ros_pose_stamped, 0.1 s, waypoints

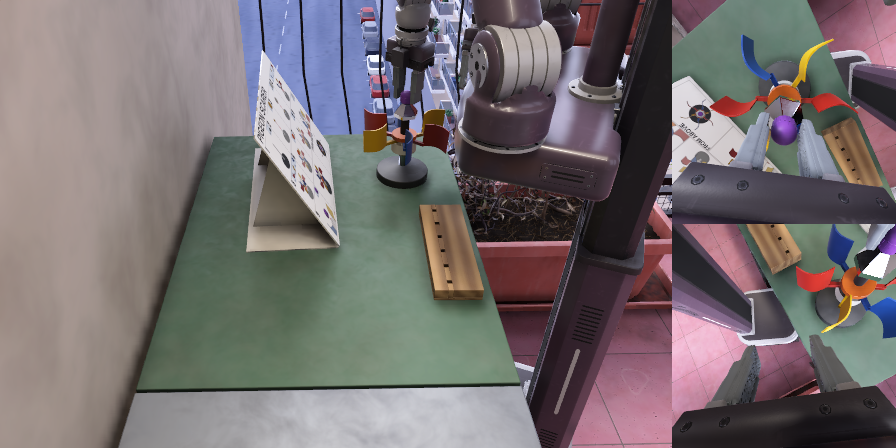R 182 -291 204, -5 53 -85, 100 9 0, 58. L 314 -173 211, 0 -1 -100, -95 32 -1, 35. Base. Camera -23 1008 781, 32 -73 -61, -92 -39 -1
right_pose: {position: {x: 0.1824, y: -0.2912, z: 0.2041}, orientation: {x: -0.650, y: -0.707, z: -0.187, w: 0.205}}
right_gripper: {position: 0.0583}
left_pose: {position: {x: 0.3140, y: -0.1728, z: 0.2106}, orientation: {x: -0.583, y: 0.813, z: -0.004, w: 0.000}}
left_gripper: {position: 0.0348}
base: {forward: 0.0000, left: 0.0000, turn_left: 0.000}

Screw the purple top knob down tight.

right_pose: {position: {x: 0.1825, y: -0.2909, z: 0.2042}, orientation: {x: -0.651, y: -0.706, z: -0.188, w: 0.207}}
left_pose: {position: {x: 0.3137, y: -0.1727, z: 0.2112}, orientation: {x: -0.582, y: 0.813, z: -0.004, w: 0.000}}
left_gripper: {position: 0.0238}
base: {forward: -0.0001, left: 0.0003, turn_left: -0.001}
